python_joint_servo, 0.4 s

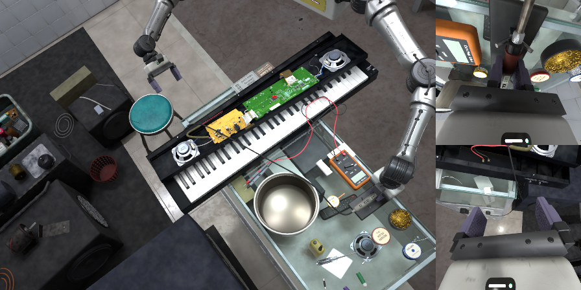R joints 79 39 -79 62 -50 59 -87, 698 -212 142, 22 80 -56, 95 -6 29, 94. L joints 81 68 -89 54 97 -71 -30, 551 668 58, 21 -5 -98, 25 97 1, 22. Torso joints 370. Base. Camera 1081 688 1476, -20 -38 -90, -65 74 -16
right.servo_j([1.385, 0.677, -1.379, 1.082, -0.875, 1.036, -1.521])
right.gripper.move(0.094)
left.servo_j([1.411, 1.183, -1.552, 0.946, 1.698, -1.238, -0.519])
left.gripper.move(0.022)
torso.move(0.370)
base.move(0.000, 0.000, 0.000)

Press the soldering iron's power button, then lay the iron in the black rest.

left.gripper.move(0.039)
